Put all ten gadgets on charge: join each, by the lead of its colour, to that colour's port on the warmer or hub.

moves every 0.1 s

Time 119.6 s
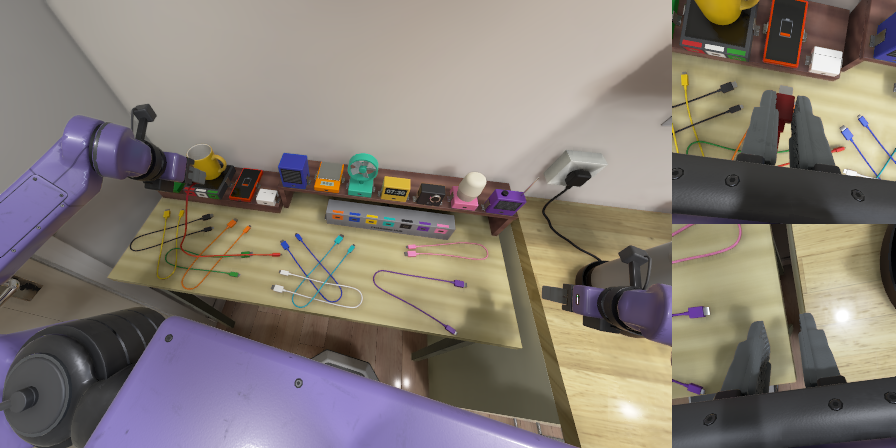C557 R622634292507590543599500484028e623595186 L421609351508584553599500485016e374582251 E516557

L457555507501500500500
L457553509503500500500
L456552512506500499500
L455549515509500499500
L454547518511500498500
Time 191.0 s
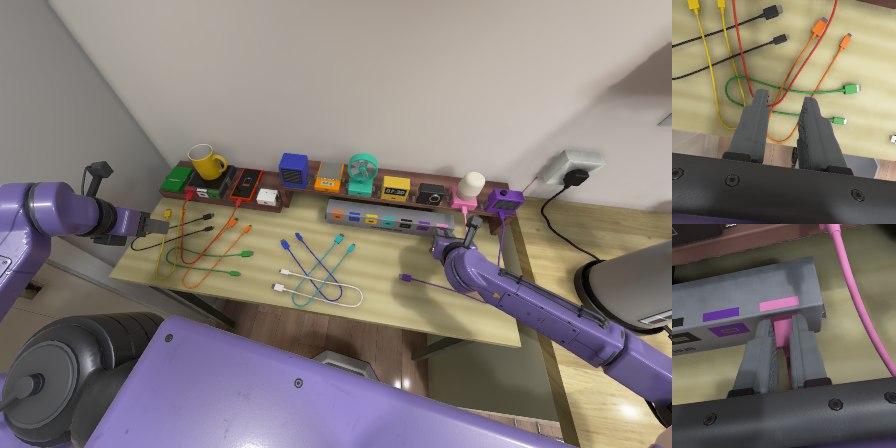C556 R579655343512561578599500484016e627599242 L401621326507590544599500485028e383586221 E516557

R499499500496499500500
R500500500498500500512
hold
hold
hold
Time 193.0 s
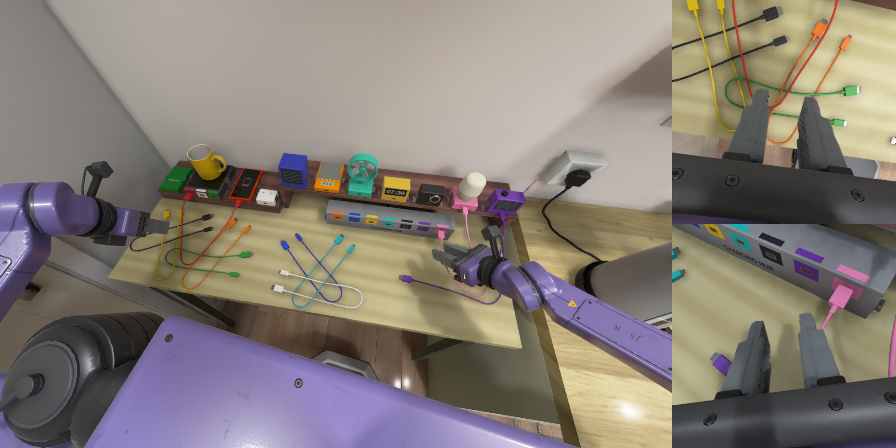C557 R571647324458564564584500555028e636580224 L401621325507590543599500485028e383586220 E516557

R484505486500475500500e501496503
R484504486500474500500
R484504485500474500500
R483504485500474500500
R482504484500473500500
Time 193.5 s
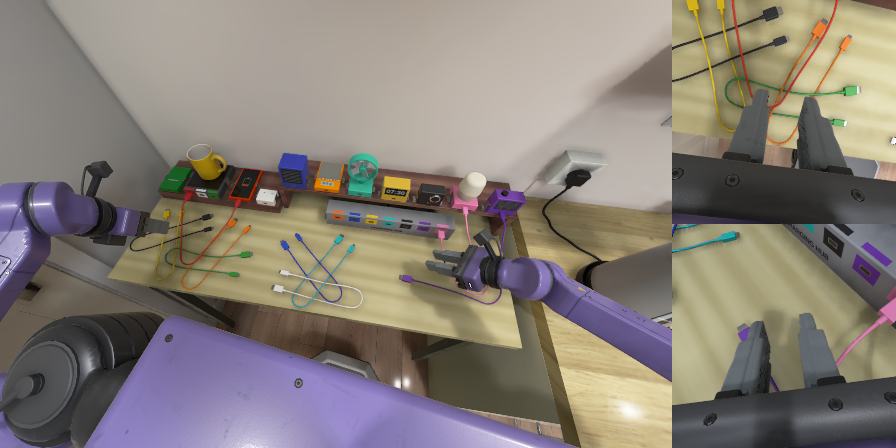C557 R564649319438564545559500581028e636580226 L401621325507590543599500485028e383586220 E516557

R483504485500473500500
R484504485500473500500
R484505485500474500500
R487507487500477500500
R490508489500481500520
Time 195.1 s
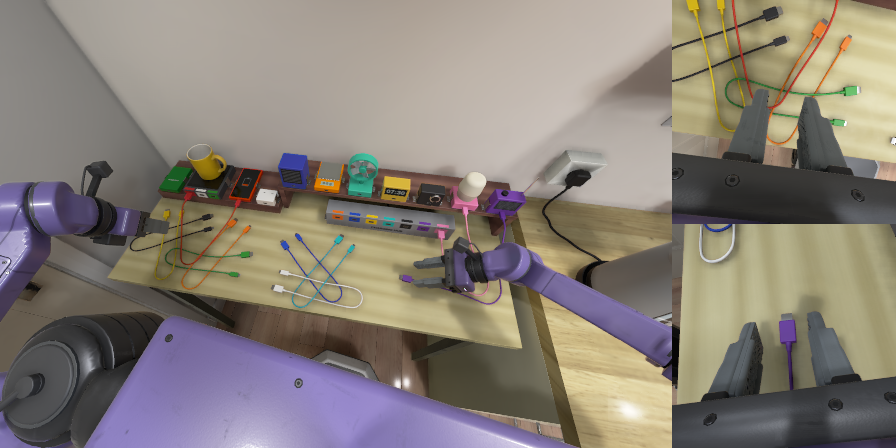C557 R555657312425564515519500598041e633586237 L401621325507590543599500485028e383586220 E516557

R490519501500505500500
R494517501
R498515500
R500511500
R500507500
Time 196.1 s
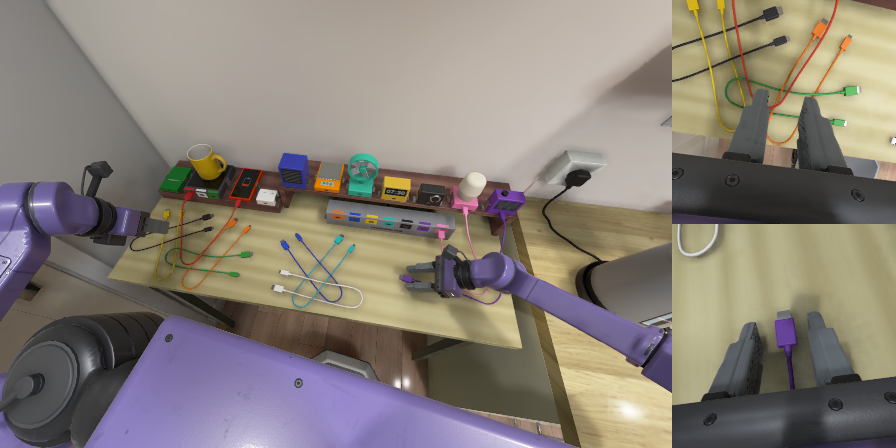C557 R552665312425564518523500597037e632589239 L401621325507590543599500485028e383586220 E516557

hold
hold
hold
hold
hold
R500493500500502500500
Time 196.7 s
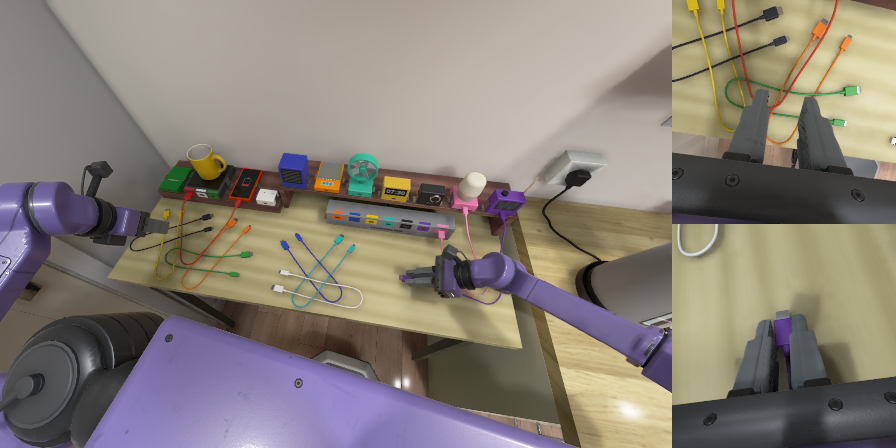C557 R552665312426564518523500597016e632589239 L401621325507590543599500485028e383586220 E516557

R500486500500504500500
R500482501500509500500
R501482501500514500500
R501484502500519500500
R502485503500522500500
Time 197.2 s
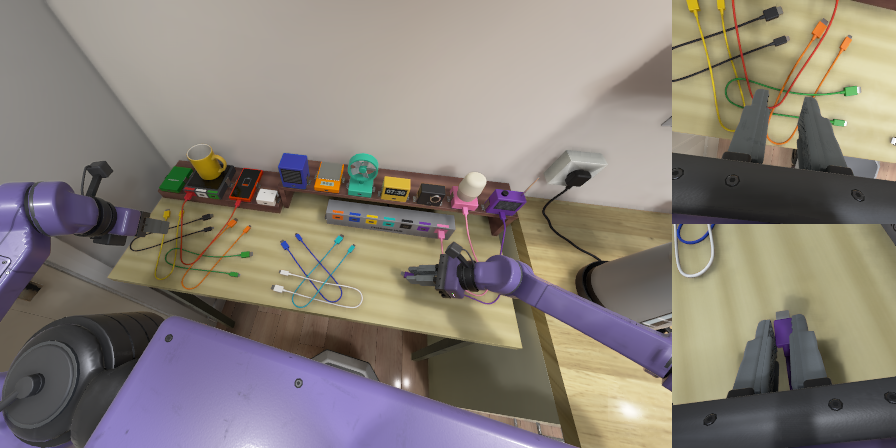C557 R553659312429565528536500593016e634585235 L401621325507590543599500485028e383586220 E516557

R503487506500523500500
R504489508500524500500
R505491510500524501500
R505491511500524501500
R506493512500524502500
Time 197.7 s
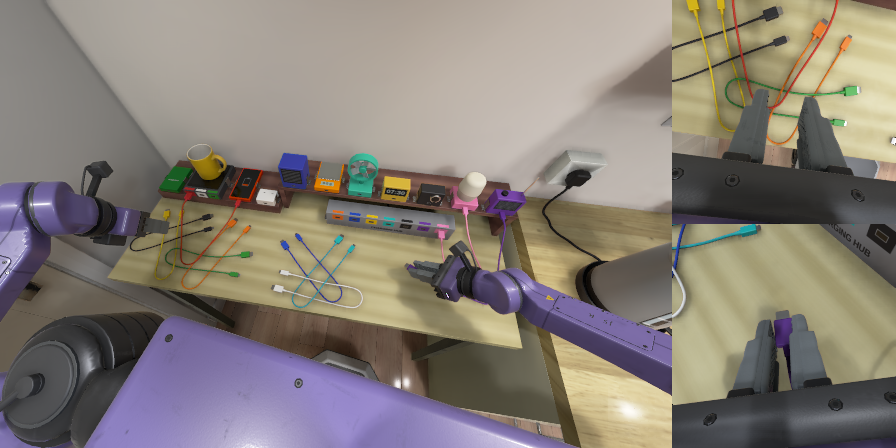C557 R554655316442565549565500576016e635581232 L401621325507590543599500485028e383586220 E516557

R508494514500524501500
R510495516501525501500
R511495517501525500500
R511494516501525500500
R511494516501525500500
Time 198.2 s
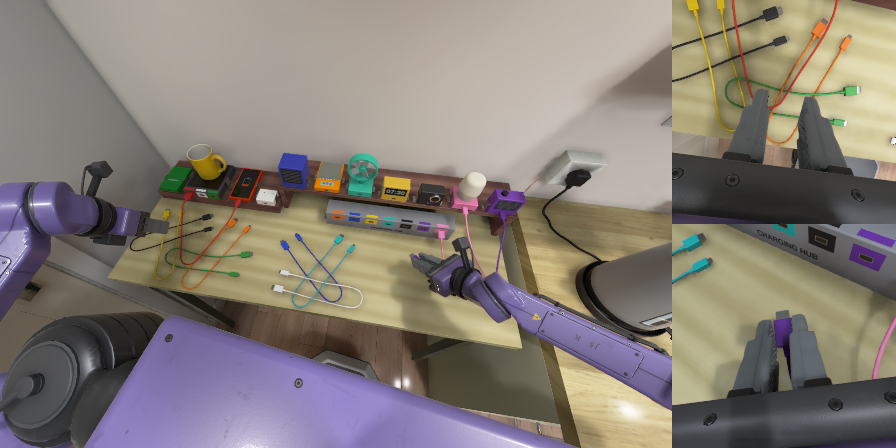C557 R558653321461565566586500551016e634588229 L401621325507590543599500485028e383586220 E516557

R510494516501525500500
R510495515501525500500e492520509
R510496515501524500500
R510496515501524500500
R509498516501524500500
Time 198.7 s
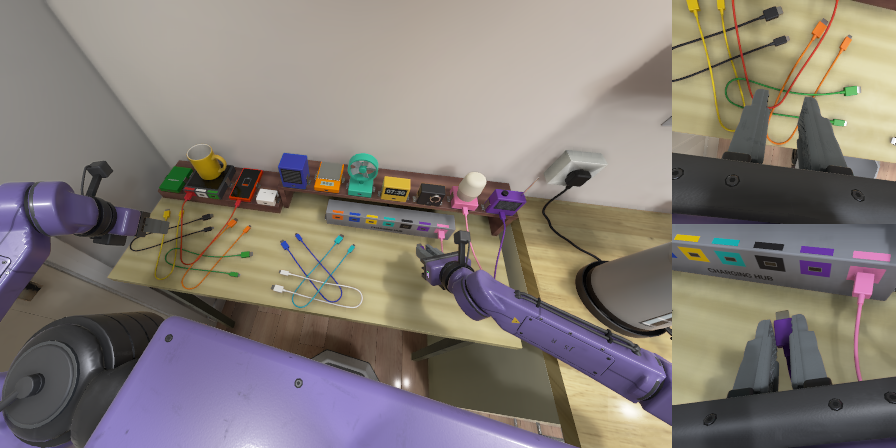C557 R562651328485564576598500519016e631595233 L401621325507590543599500485028e383586220 E516557

R509500516501524500500
R508505516501522500500
R506508515501518500500
R504510512500513500500
R502509509500509500500
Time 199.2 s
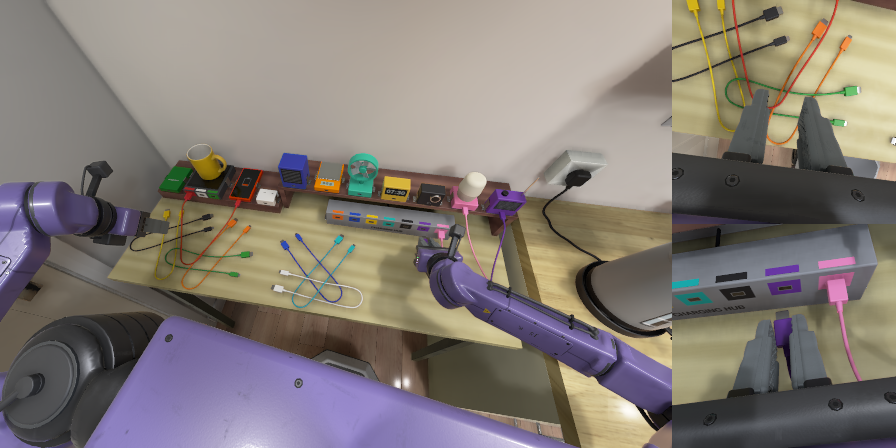C557 R565652334508563577599500490016e626602241 L401621325507590543599500485028e383586220 E516557

R501506506500506500500
R501504503
hold
hold
hold
R500501504
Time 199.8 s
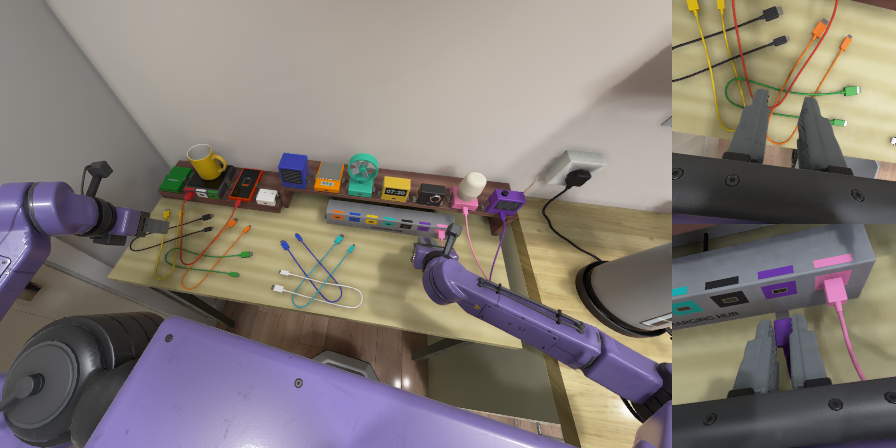C557 R565654336512563577599500485016e624604243 L401621325507590543599500485028e383586220 E516557

R501501507
R502500510
R502500511
R502500510
R502500509
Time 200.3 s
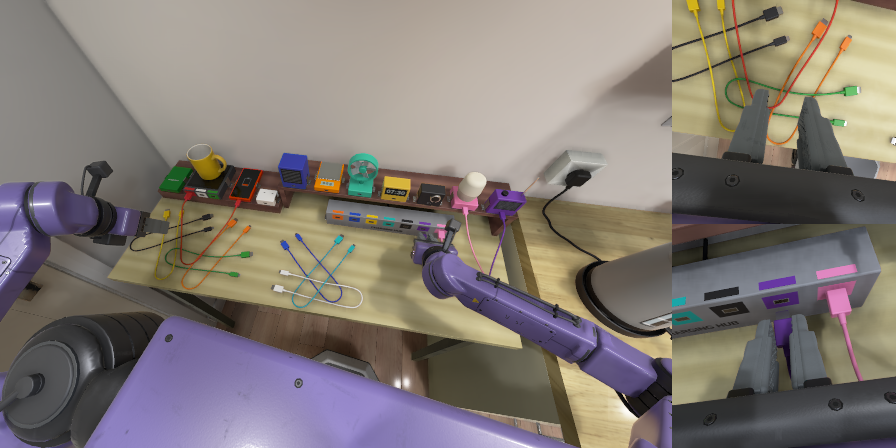C557 R566655339512563577599500485016e623604245 L401621325507590543599500485028e383586220 E516557

R501500507
R501500506
R501500506e497503501
R501500507
R502500509501500500500
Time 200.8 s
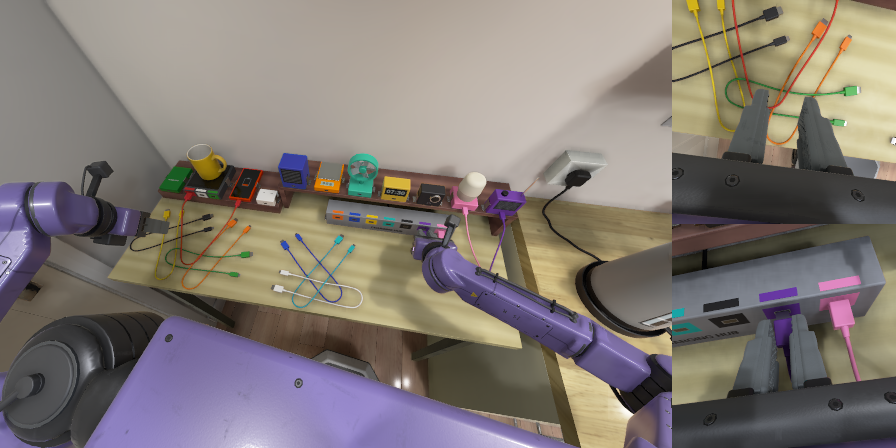C557 R566655342512563577599500485016e622605246 L401621325507590543599500485028e383586220 E516557

R502500512502500499500
R503500515
R503500518
R503500517504500500500
R502500515506500499500
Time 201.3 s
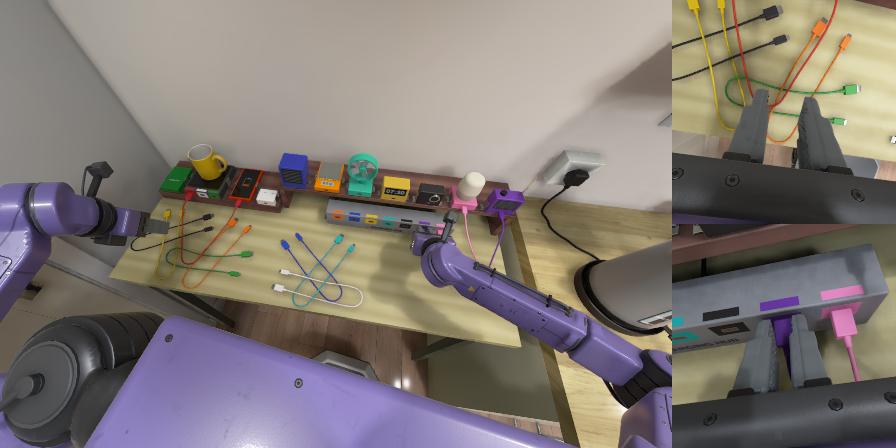C556 R566655345512563577599500485016e621605249 L401621326507590544599500485028e383586221 E516557

R502501515507500499500
R502500515506500499500
L500502505
hold
hold
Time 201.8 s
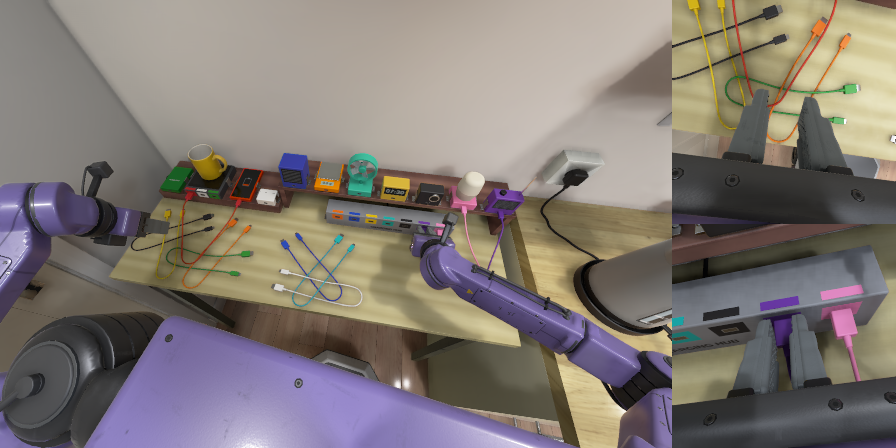C556 R566655346512560579599500485016e621606249 L401621326507590544599500485028e383586222 E516557

R501500508500500500500 L500504507500503500500
R500499502497500501500 L500508509502506499500
R499499500 L500512513505511499500
R500499500498500501512 L500515514507514498500
L500517515509518497500
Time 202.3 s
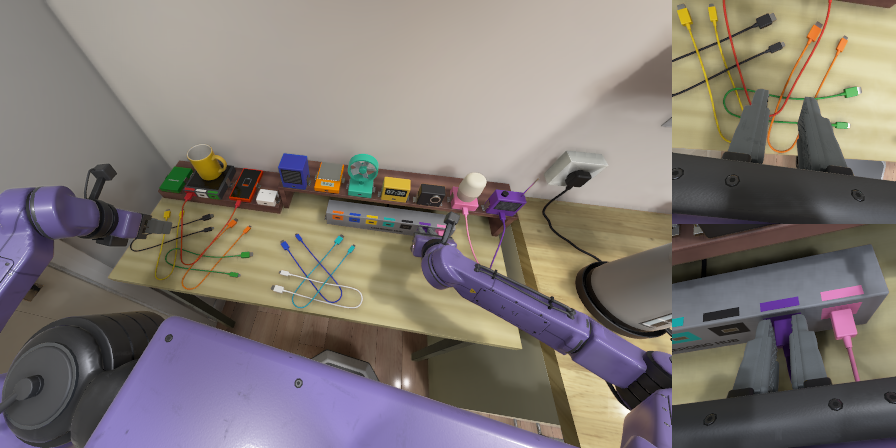C557 R566655344512563577599500485027e622604247 L401624328512588546597500475028e383587220 E516557

R500499499 L499519516510520497500
R499493496 L499520517510521496500
R498486491 L499520517510521495500
R497479480 L499520517510521494500
R498477468e513490483 L499521517510522494500
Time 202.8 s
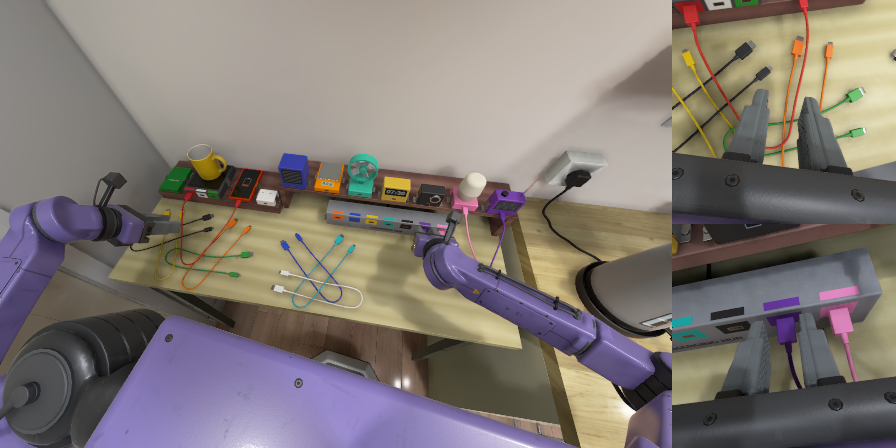C557 R566651341512563577599501484028e623603246 L401632334532580551586499448028e384593222 E516557

R506478457498500500500e518486472 L498521516509522493500
R518482450495500500500 L498520516509522493500
R530486449492500501500 L498520516508522492500
R539488451490500501500 L499521517508522492500
R546489456489500502500 L498521517507521492500
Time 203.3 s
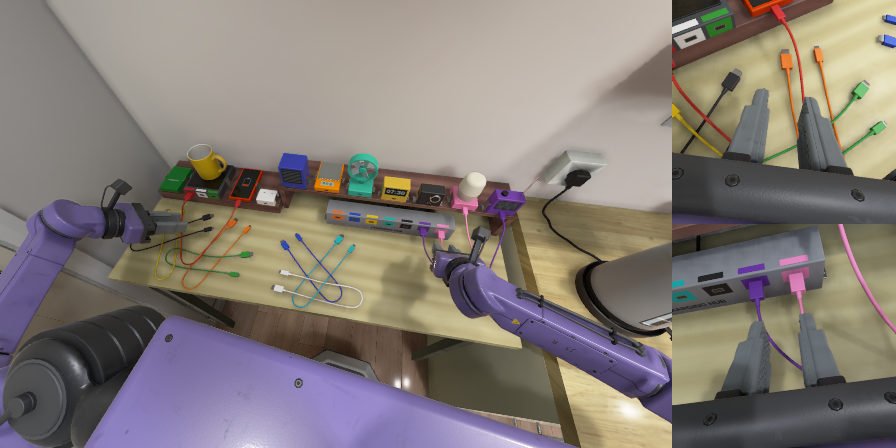C557 R573643323511568572599500485028e632593232 L400640341555569547565499424028e381597233 E516557

R550489459489500502500 L498521517507521491500
R553488464488500502500 L497522516506521491500
R555488466488500502500 L497522516506521491500
R556488468487500502500 L497520514505519492500
R557488469488500502500 L497518512504516494520
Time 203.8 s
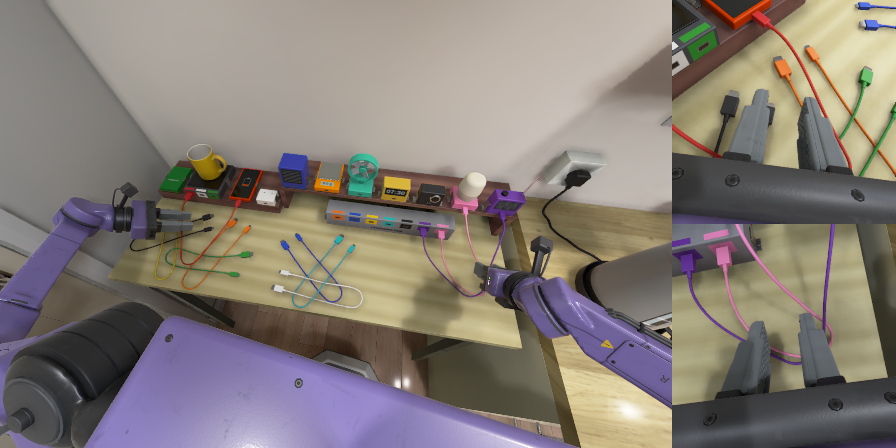C557 R595639308509580560599500485028e636573208 L400649348576557532540499408028e379597251 E516557

R557487468488500502500 L498515508502512496500
R555488467489500502500e485465458 L498513504501509498500
R547489469490500502500 L499510501
R538492473491501502500 L499507500
R528493480493500501500
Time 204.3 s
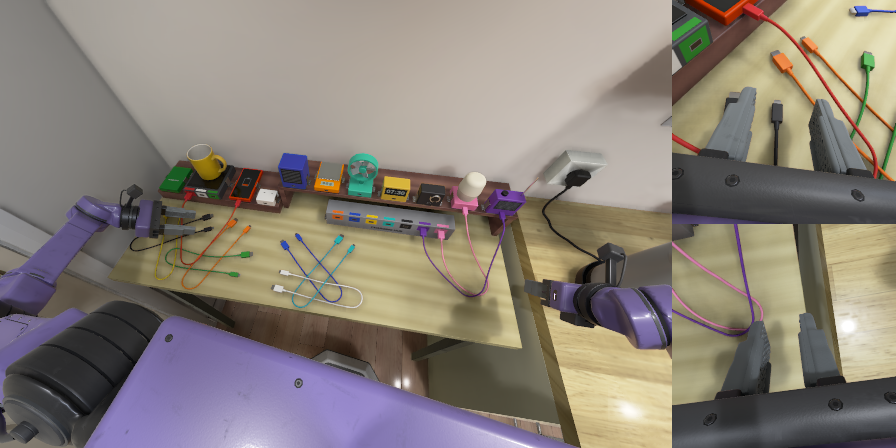C557 R615634295507588547599500485028e631560192 L399654350581553524528500404048e379596262 E516557

R520496485
R513497491497500500500
R507499495
hold
hold
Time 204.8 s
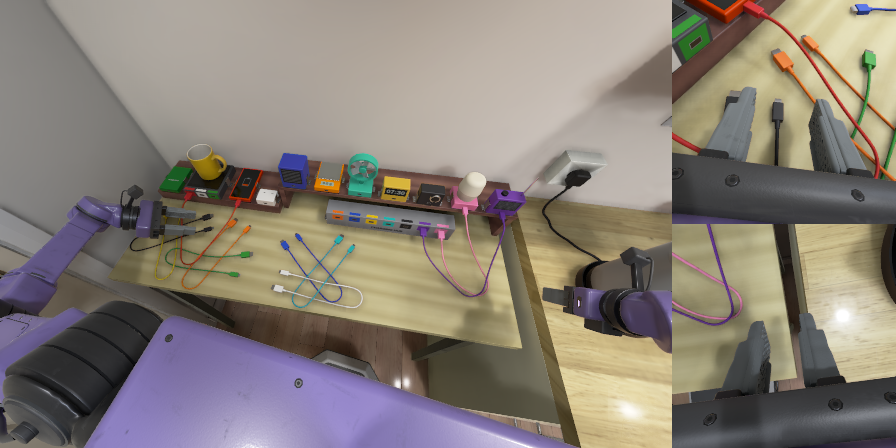C557 R621633291507590543599500485028e629558189 L399655350581553524528500404048e379596262 E516557

L500500500500501500500
hold
hold
hold
L502502500505500501497
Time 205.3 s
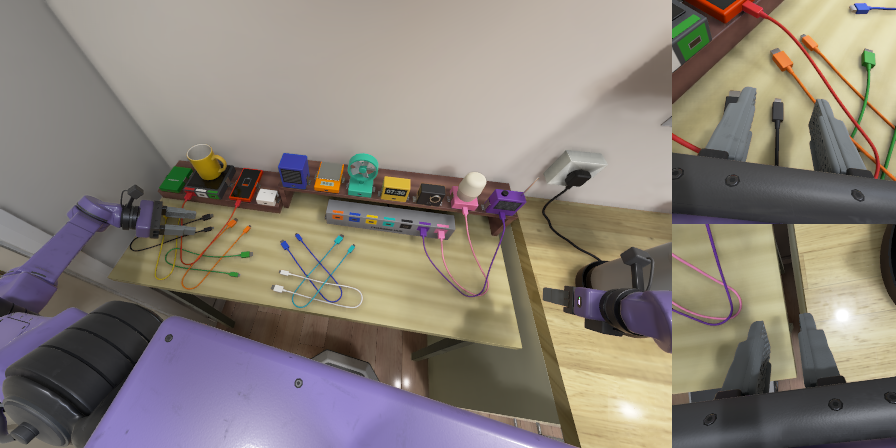C557 R621633291507590543599500485028e629558189 L399655350581553523527500404048e379596263 E516557

L505503499510500503496
L507506498515500504500
L509507498517500505497
L509509498519500505500
L509511500519500505497
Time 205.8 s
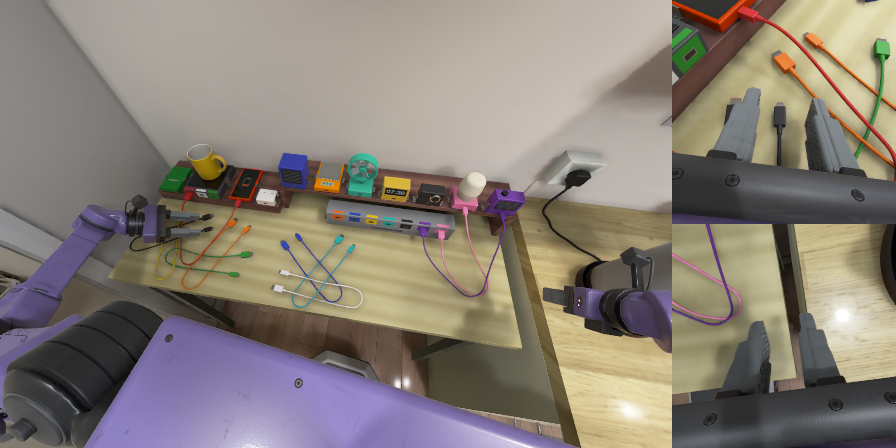C557 R621633291507590543599500485028e629558189 L402657350579552533527519406041e380601255 E516557

L506513501515500504500
L504514503510500503497
L502513504
L500510503502500501497
hold
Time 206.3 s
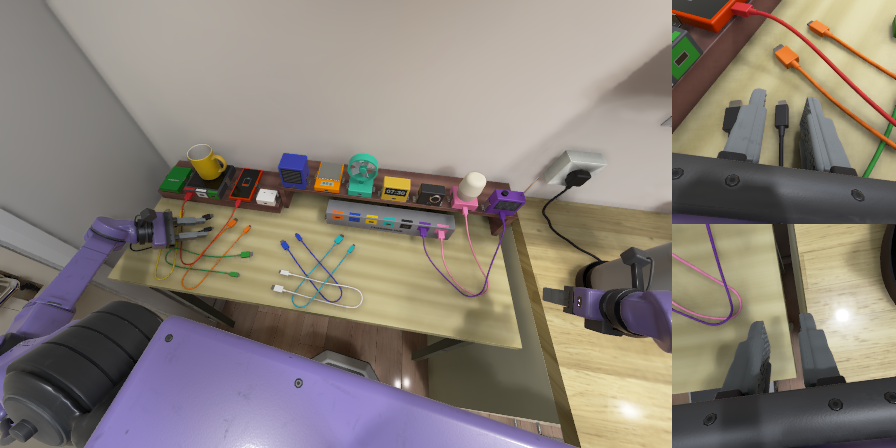C557 R621633291507590543599500485028e629558189 L403662351576550540526533409032e383606252 E516557

L500502500500500500497
hold
L500501500500500500497
hold
L500500501500500500497
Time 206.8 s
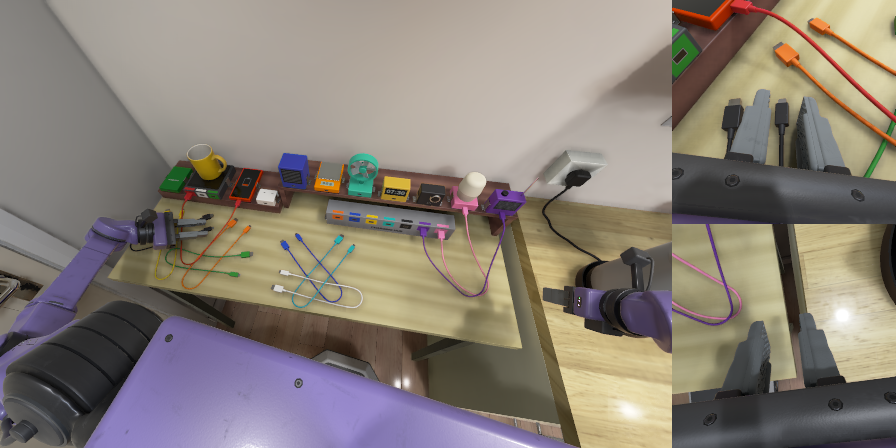C557 R621633291507590543599500485028e629558189 L403663351577550540526534409026e383606253 E516557

hold
L500500501500500500497
L500500500
L500500500500500500497
hold
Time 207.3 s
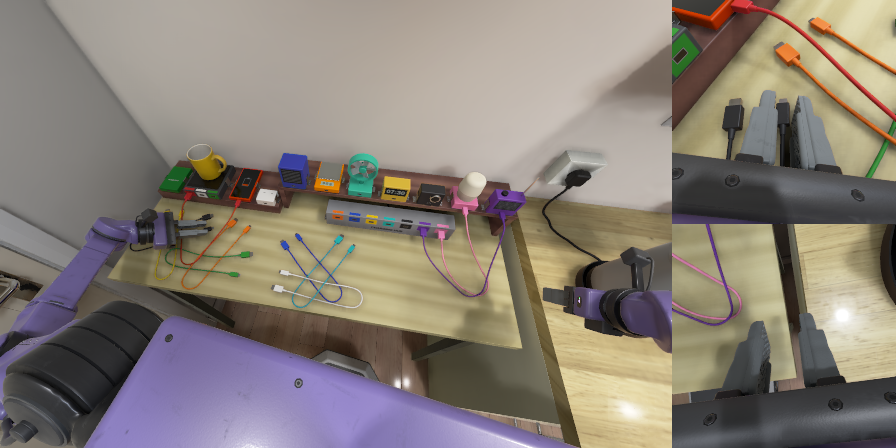C557 R621633291507590543599500485028e629558189 L403663351577550540526533409017e383606253 E516557

L500500500500500500497
hold
L500500500500500500497
hold
L500500500500500500497
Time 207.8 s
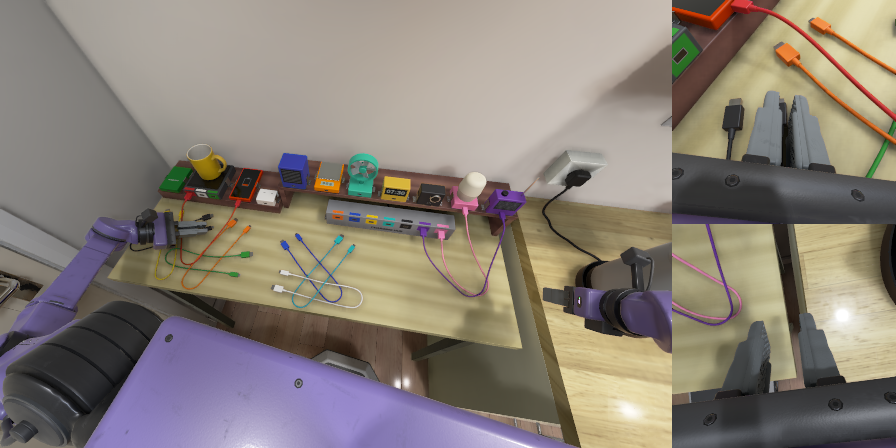C557 R621633291507590543599500485028e629558189 L403663351577550540526533409011e383606253 E516557

hold
L500500500500500500497
hold
R500500500
L499500500497500499500
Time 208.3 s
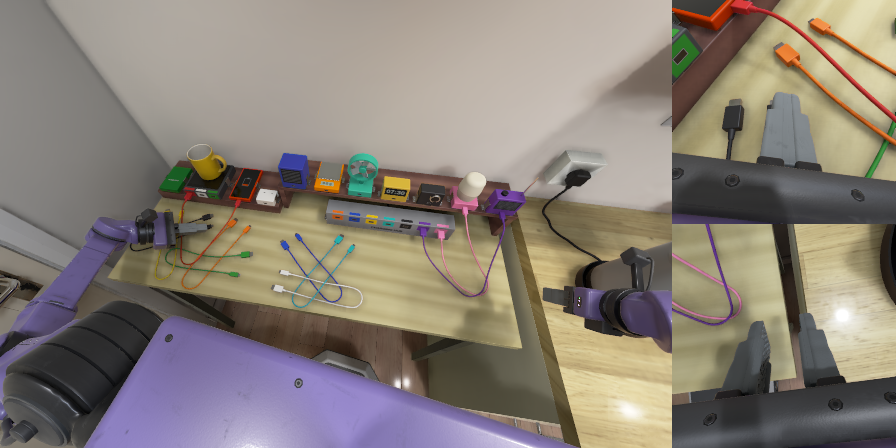C557 R621633291507590543599500485028e629558189 L403663351577550540526533409000e383606253 E516557

L499501501491500497500
L500501502485500496500
L500501502482500495500
L499502503481500495500
L499502502480500495500
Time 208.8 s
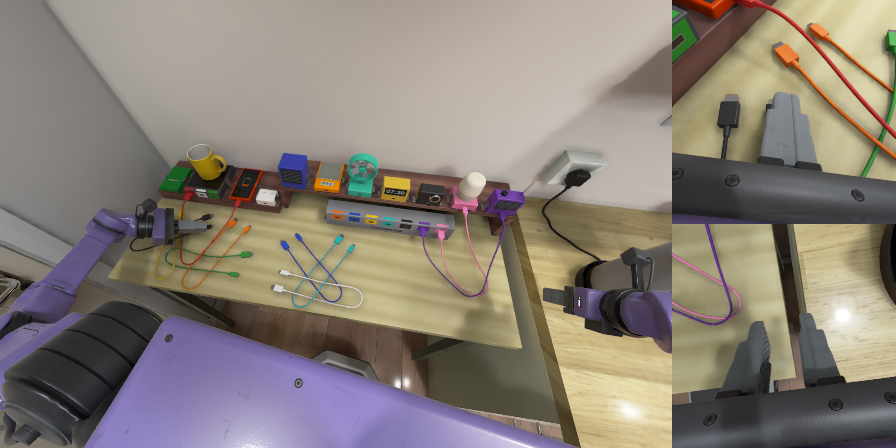C557 R621633291507590543599500485028e629558189 L403663352580552530527513405000e382603260 E516557

L498504502483500496500
L497506501
L497509500
L498510499
L498511499
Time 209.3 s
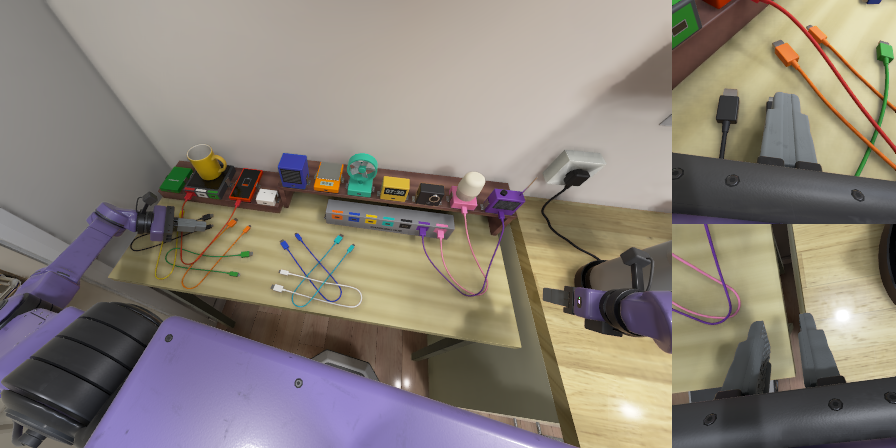C556 R621633291507590543599500485028e628558189 L402663352582552523527501404000e381602267 E516557

L499511500
L499511500
hold
hold
L499510500
L499508500
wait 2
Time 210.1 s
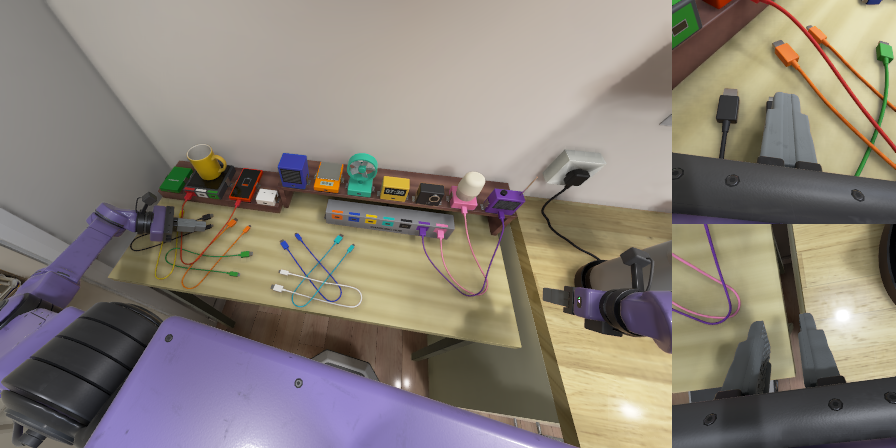C556 R621633291507590543599500485028e629558189 L402663352582552524527501404000e382602267 E516557

hold
L500504500499500501528
L500500500500500500500
L500497500
L501493500
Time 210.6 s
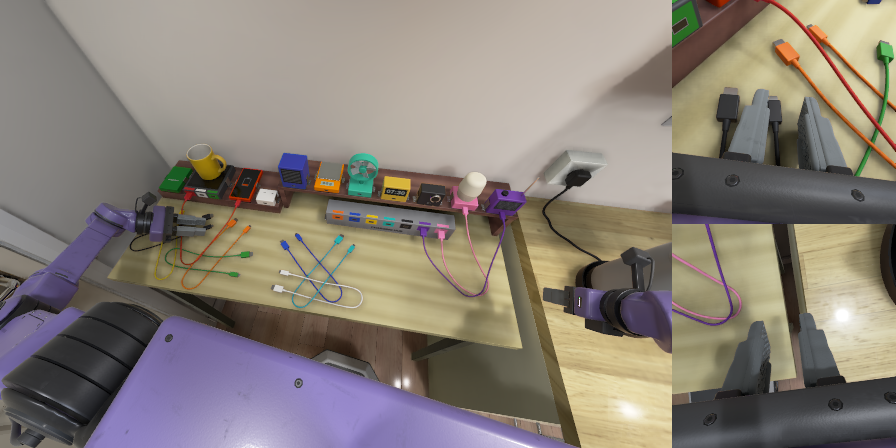C557 R621633291507590543599500485028e629558188 L402662351582552523527500404028e382602265 E516557

L500486500
L498483498
L494483498
L491486497500500500520
L490490498
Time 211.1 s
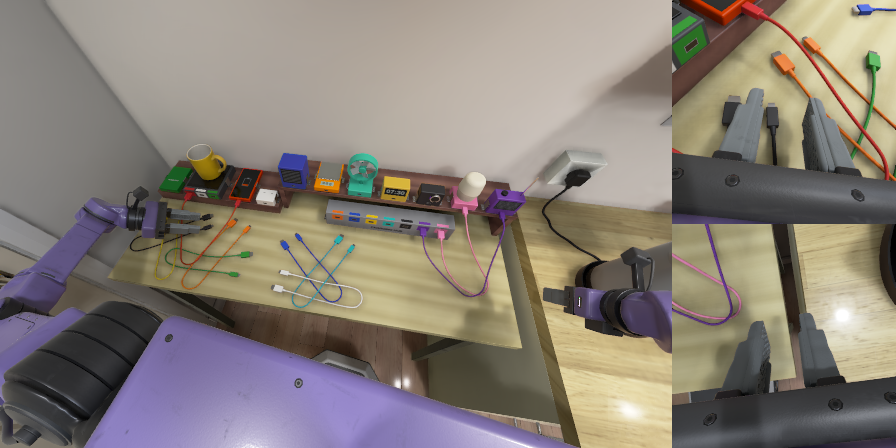C557 R621633291507590543599500485028e629558189 L400656351582552524527501404048e380599263 E516557

L492493498
L495496498
hold
L499499500
hold
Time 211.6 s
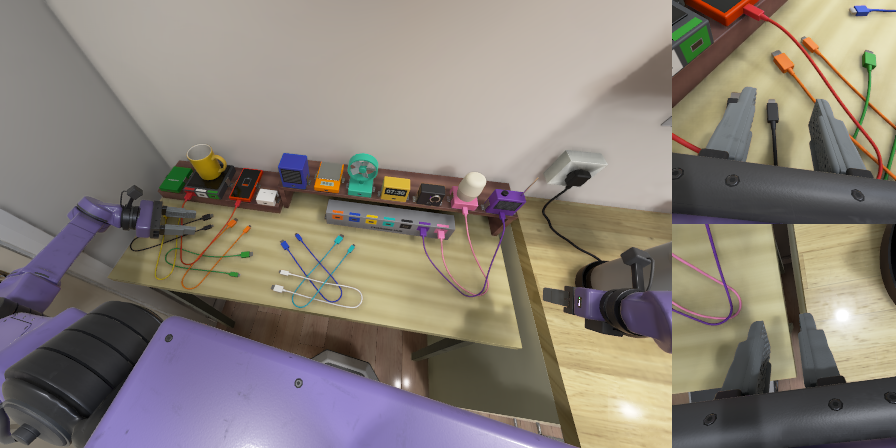C557 R621633291507590543599500485028e629558189 L399655350582552524527501404048e379598263 E516557

hold
L502504502500496500489
L505508503499492501500
L508513505499487501500
L509516506499486501500
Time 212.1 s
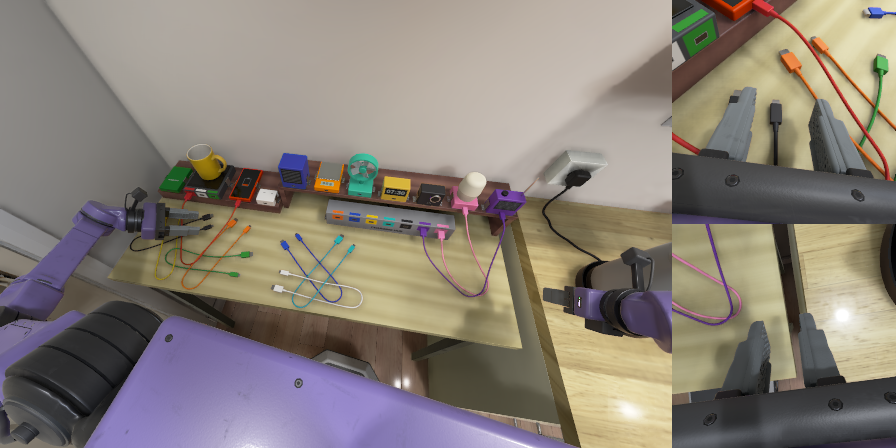C557 R621633291507590543599500485028e629558189 L400658352579553530536500407048e380600260 E516557

L507518505500488501500
L504518503e504508494
L501515502500496500500
L500512501
L500507500
